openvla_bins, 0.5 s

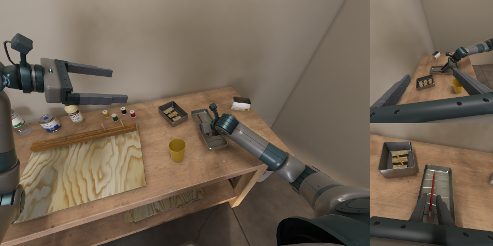R 109 18 856, -20 4 98, 96 -21 20, 28. L -217 -117 486, 72 -8 69, 54 69 -48, 128. Camera 649, 0 -70 -72

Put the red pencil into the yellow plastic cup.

128 128 128 128 128 128 0 128 128 128 128 128 128 255
